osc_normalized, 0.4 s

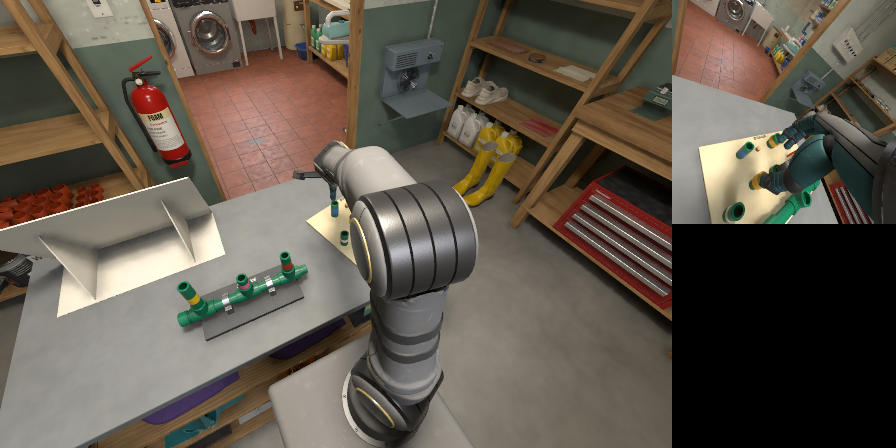R 498 -129 1017, 12 1 -99, 74 -66 8, 46, tips 13 10 104, 20 69 106, 6 69 105. Base. Camera 9 123 1512, 58 -30 -75, -46 -89 0

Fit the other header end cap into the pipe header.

[0.008, -0.596, -0.142, 0.164, -0.128, -0.162, -0.16, 0.000, 0.000, 0.000, 0.000, 0.000, 0.000, 0.000, 0.000, 0.000, 0.000, 0.000, 0.000]
